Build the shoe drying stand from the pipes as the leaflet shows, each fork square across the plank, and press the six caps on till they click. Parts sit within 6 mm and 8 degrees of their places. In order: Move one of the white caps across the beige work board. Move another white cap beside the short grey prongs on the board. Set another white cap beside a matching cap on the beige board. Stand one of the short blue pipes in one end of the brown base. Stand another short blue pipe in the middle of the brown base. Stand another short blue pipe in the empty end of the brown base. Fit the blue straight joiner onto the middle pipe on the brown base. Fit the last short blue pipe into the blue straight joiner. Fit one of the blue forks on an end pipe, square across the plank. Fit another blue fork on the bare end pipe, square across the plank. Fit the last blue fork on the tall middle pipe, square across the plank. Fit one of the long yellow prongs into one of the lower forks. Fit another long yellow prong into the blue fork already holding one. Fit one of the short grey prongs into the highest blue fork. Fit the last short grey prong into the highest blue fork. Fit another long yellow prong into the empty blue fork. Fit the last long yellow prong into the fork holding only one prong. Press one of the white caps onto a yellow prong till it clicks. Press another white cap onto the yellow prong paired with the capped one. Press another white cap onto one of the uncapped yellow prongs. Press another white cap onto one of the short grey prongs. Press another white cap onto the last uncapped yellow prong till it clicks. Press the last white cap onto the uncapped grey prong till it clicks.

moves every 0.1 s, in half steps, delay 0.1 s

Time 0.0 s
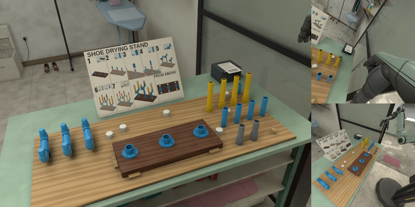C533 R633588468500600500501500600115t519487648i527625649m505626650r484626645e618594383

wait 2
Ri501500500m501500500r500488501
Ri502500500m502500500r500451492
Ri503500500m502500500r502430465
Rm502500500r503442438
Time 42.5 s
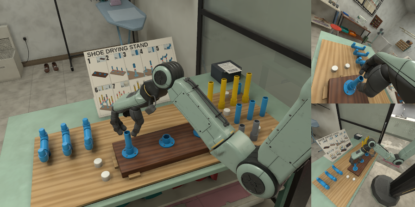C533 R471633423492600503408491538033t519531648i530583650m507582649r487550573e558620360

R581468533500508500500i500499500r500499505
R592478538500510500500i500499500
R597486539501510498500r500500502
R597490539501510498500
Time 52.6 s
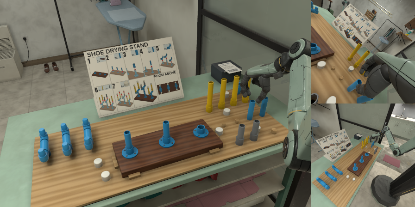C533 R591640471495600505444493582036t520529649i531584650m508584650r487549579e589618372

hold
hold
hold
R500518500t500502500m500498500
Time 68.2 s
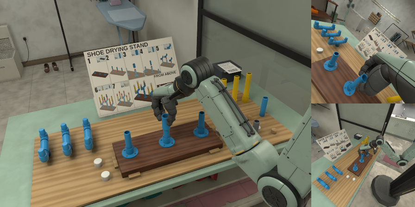C533 R502633433498600505445495584023t519534648i531574649m508577650r487552567e568623350

R500472500t500494500i500509500m500507499r500499503
R506456502t500492500i500510501m500509500r500499506
R538458516t500494500i500508501m500506500r500499506
R572468532r500499507
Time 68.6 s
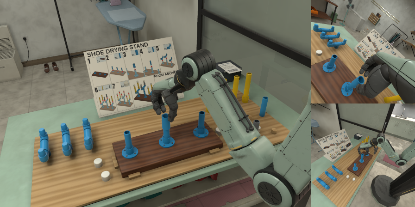C533 R505625434498600505445495583039t519527648i531584650m509586650r487550573e566623354

R594484540r500499506
R602494542i500501500r500498505
R605498542
R602500542
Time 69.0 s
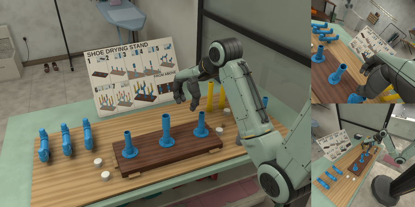C533 R527623443497600505445495583041t519526648i531586650m509586650r487548579e571623356

R601502544
R602506545
R602510545500502500500
R601514544
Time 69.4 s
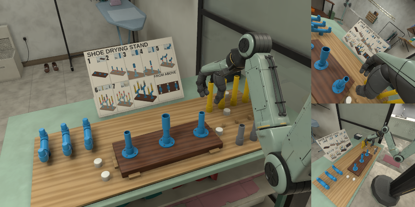C533 R549624453497600505445494584041t519526648i531586650m509586650r487548579e576622361

R599520543501500498500
R599524543
R600526541
R598526540
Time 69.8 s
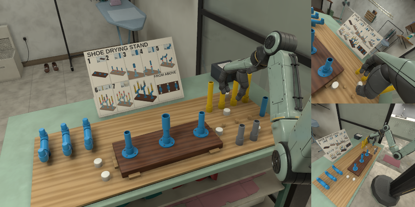C533 R571629463497600505445494583041t519526648i531586650m509586650r487548579e582620367

R600526538500500500500
R600526538
R600528538503500499500
R596528536
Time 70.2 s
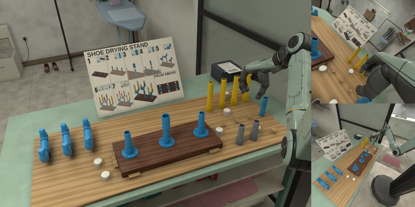C533 R593635472496600505445493583041t519526648i531586650m509586650r487548579e590617374

R576526527
R553520519
R525512510
R506502502
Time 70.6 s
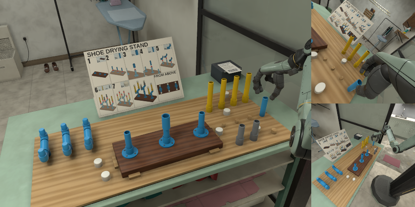C533 R606640476496600506445493583041t519526648i531586650m509586650r487548579e595615378

hold
hold
hold
hold
R500518500t501503500i500496500m500497500
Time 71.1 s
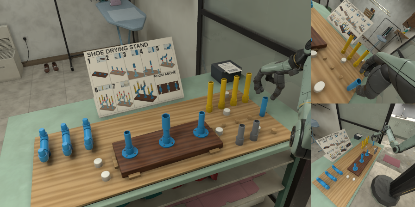C533 R605640476497600506445493583041t519526648i531586650m509586650r487548579e595615377

R500534500t501507500i500492500m500493500
R500536500t500510500i500490500m500491500
R500530500t500511500i500489500m500490500
R500518500t500510500i500494500m500489500
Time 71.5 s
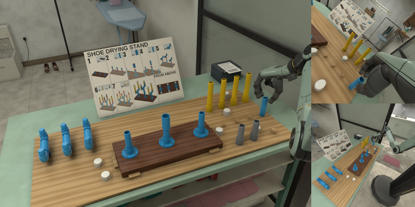C533 R605646476496600506445493583024t519534648i531577650m509578650r487548579e594616376

Rt500508500i500494499m500495500
Rt500499500i500498500m499500500
Rt501512496i499492498m499494497r500501499
Rt503526490i497486495m499487494r500500497
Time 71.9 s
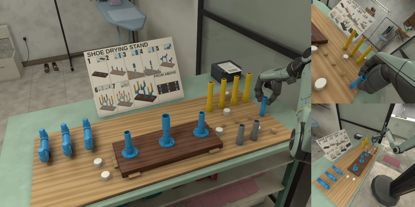C533 R605647476497600506445493583015t519538649i531572650m508573650r487548579e594616375

R500498500t503525491m499489495r500500496
R500480500t502521493
R495460497m500490496r500500497
R473444489i498488496r500500497
